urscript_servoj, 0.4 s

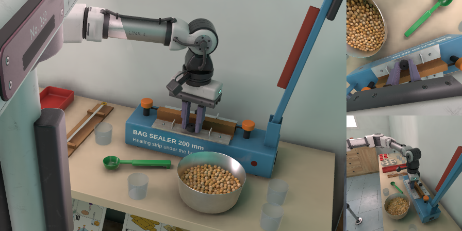R joints -5 92 95 90 -92 -85 118, 672 -354 93, 0 0 -100, 39 92 0, 23. Torso joints 615. Base. Camera -300 -310 710, 85 0 -52, 4 -100 7
servoj([-0.0943, 1.6073, 1.6548, 1.5694, -1.6076, -1.4914, 2.0679])
rq_move(201)
set_torso([0.615])
set_base([0.000, 0.000, 0.0000])

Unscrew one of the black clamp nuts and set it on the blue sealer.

servoj([-0.0942, 1.6252, 1.6638, 1.5679, -1.6285, -1.4812, 1.1892])
rq_move(229)
set_torso([0.611])
